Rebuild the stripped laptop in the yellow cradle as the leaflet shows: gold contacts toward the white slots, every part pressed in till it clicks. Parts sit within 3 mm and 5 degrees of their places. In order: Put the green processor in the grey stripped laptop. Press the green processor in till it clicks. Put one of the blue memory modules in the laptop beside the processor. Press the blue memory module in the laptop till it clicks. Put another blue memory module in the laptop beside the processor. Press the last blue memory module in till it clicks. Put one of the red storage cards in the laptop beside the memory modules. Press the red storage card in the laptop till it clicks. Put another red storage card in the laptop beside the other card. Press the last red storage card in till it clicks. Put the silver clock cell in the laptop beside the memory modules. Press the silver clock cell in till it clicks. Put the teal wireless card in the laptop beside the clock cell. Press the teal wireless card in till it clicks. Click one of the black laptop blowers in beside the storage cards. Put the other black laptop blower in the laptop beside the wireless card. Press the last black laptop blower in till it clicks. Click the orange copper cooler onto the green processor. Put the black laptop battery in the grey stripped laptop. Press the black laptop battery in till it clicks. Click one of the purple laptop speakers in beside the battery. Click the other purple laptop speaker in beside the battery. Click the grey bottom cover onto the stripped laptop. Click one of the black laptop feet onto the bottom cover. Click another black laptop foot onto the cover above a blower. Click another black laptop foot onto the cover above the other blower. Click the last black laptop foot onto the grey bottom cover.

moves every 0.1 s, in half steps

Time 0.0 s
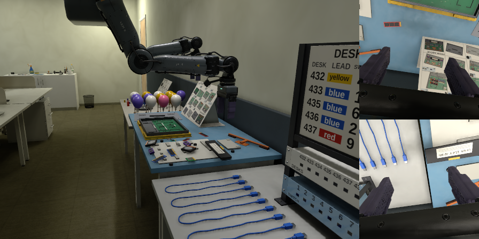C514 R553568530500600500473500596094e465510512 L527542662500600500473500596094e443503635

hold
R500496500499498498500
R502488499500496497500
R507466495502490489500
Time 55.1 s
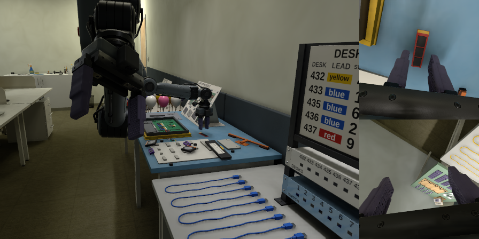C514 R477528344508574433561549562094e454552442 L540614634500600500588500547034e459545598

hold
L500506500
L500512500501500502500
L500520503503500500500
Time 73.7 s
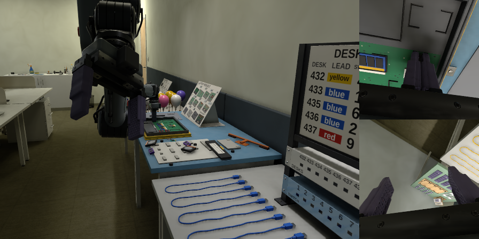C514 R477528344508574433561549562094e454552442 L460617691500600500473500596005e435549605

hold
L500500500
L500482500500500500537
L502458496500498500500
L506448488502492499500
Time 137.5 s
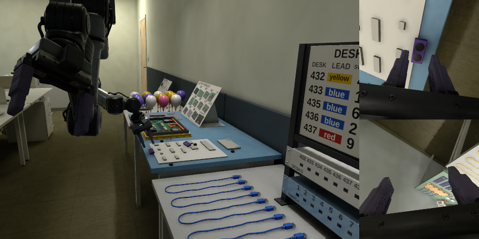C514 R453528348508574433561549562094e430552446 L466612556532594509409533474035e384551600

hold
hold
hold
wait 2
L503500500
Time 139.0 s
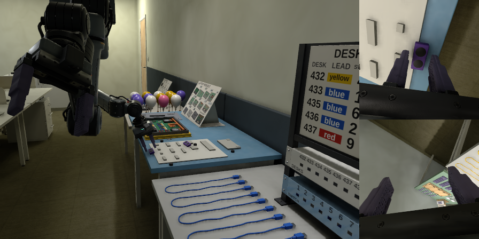C514 R453528348508574433561549562094e430552446 L468618557532594509409533474035e381551597

L504516502
L503508500
hold
hold
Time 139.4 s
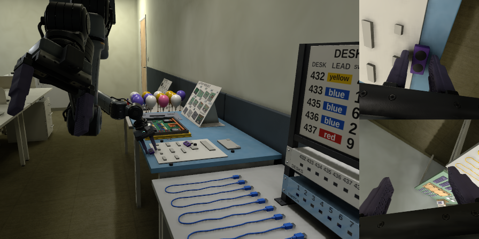C514 R453528348508574433561549562094e430552446 L469621557532594509409533474035e380551595

hold
L500500500501500502481
hold
hold
hold
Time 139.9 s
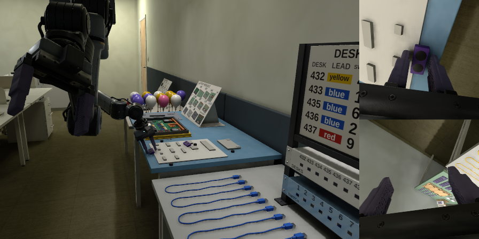C514 R453528348508574433561549562094e430552446 L469621557531595509409532474026e381551595

hold
hold
hold
hold
L499492506498500504490
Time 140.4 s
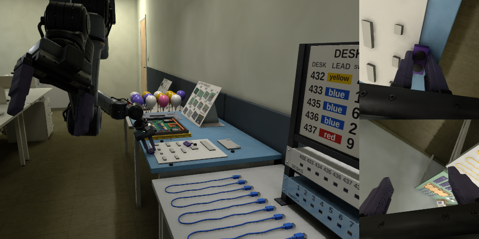C514 R453528348508574433561549562094e430552446 L469621557531595509409532474023e381551595

L499482516495500513500
L497462541492500530500
L496444567487500541500
L493442591490500537500
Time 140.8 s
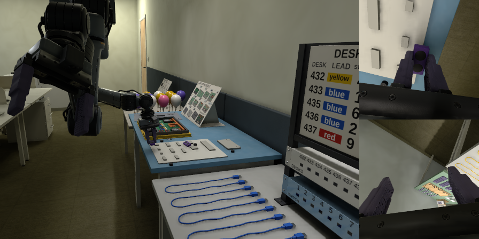C514 R453528348508574433561549562094e430552446 L469611568509600502404509472023e382551596

L487454605491500526500
L487476615495500513500
L488492617499500506500
L489500616
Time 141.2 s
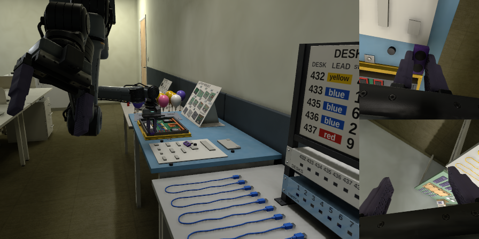C514 R453528348508574433561549562094e430552446 L466606593500600499404500472023e379551591

L489500616
L489502611503502498500
L489504601
L491514577
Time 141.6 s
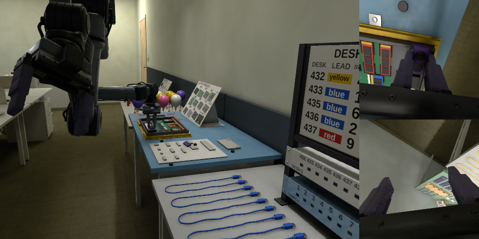C514 R453528348508574433561549562094e430552446 L464607616501600500404501473023e382552583

L496520552501500502500
L497520527
L500514510
L500508503
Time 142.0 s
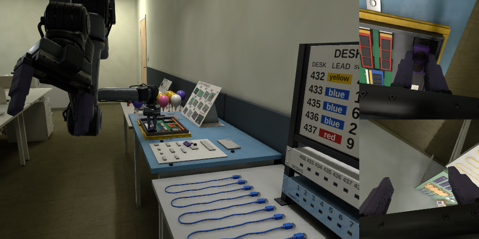C514 R453528348508574433561549562094e430552446 L463611621500600500404500473023e385553581

hold
hold
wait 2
L500502500
L500506500
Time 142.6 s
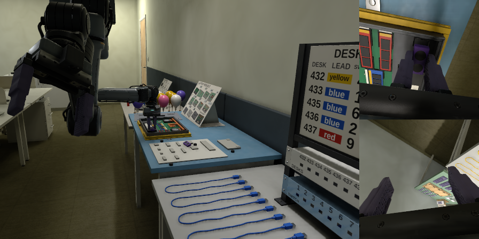C514 R453528348508574433561549562094e430552446 L463611621500600500404500473023e386553580

L500512500500498503500
L500516500
L500518500498500501500
L502518499
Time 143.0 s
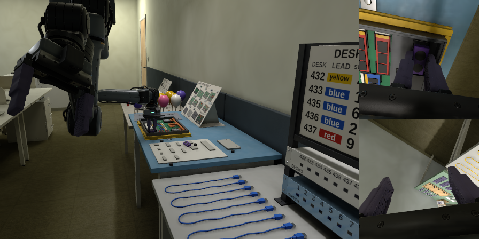C514 R453528348508574433561549562094e430552446 L463615621499600499404499473023e387553579

L502516499
L498512501
L498508501
hold
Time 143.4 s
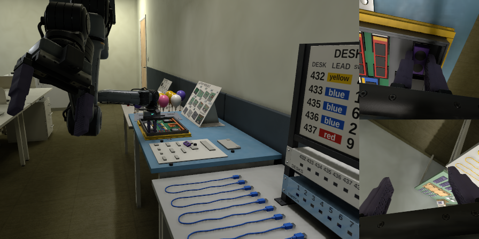C514 R453528348508574433561549562094e430552446 L463617621499600499404499473023e388553577

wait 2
L502508499
L502514499
L499518498
L500518500
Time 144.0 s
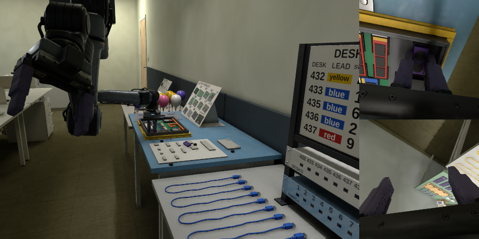C514 R453528348508574433561549562094e430552446 L463617621499600499404498473023e389553578

L500518500500500500500
hold
hold
L500508500
L500498500
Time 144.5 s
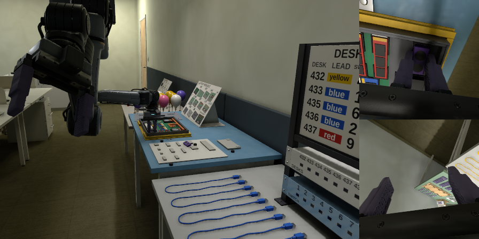C514 R453529348508574433561549562094e430552446 L463617621498600499404498473023e388553578

L500496500
hold
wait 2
L500498500500500500510
L500498500500500500506
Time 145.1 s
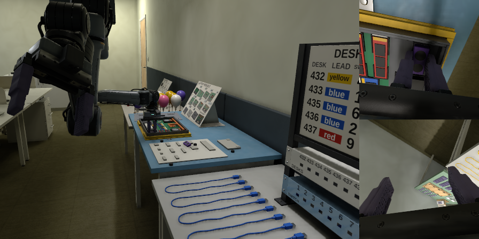C514 R453528348508574433561549562094e430552446 L463617621499600500404499473023e388553578

L500500500
hold
hold
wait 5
L499500498
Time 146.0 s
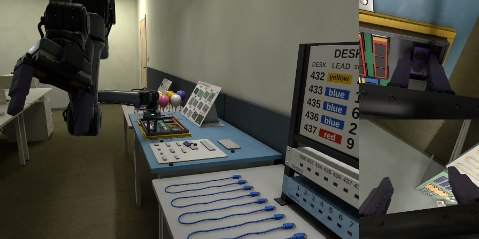C514 R453528348508574433561549562094e430552446 L463617621499600500404499473029e388553578

hold
hold
hold
L500492500
L500482497500500500507
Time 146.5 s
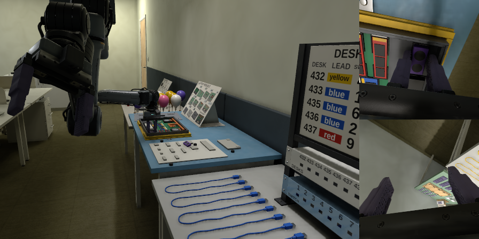C514 R453528348508574433561549562094e430552446 L463617621499600500404499473029e388553578

L502466496
L509456491
L527466479500498497500
L547482462502496496500
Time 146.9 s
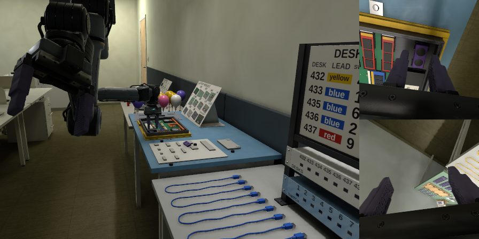C514 R453528348508574433561549562094e430552446 L466609618500600500404500472036e386553584

L567492442500494497500
L580498433498492501500
L588500427498490501500
L590500426500492500500
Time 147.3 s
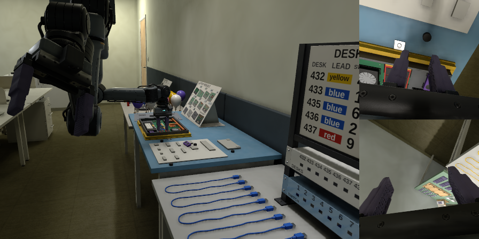C514 R453528348508574433561549562094e430552446 L482608604500600500406500466036e397554590

L587500426499492498500
L587498426499492496500
L585498427507492483500
L577500433514492468500
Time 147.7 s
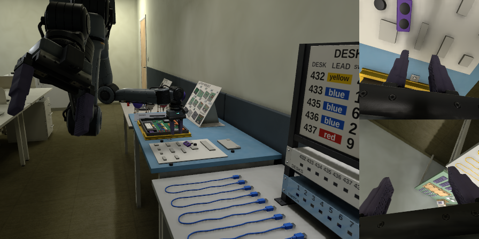C514 R453528348508574433561549562094e430552446 L502608588505600503408506461036e412553588

L558508447516494464500
L540514464514498465500
L522514482508498477500
L505512494503500490500
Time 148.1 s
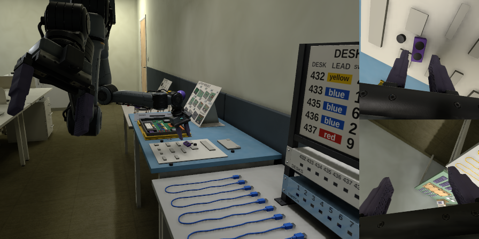C514 R453528348508574433561549562094e430552446 L511610579527595513414530459036e411554581

L501508502
hold
hold
hold
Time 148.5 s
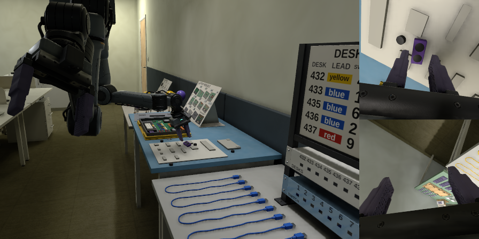C514 R453528348508574433561549562094e430552446 L511611579528595513414531460036e410554580

L501504502
L504510502503498500500
L505520504
L509528506
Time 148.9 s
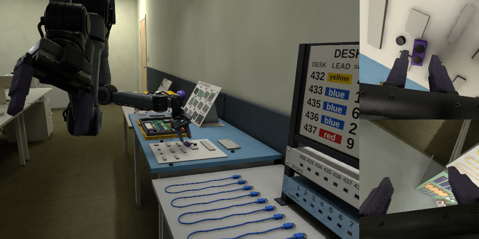C514 R453528348508574433561549562094e430552446 L512614580528595514414531460036e411554579

L508530504
L508526504
L505516504
L501506502
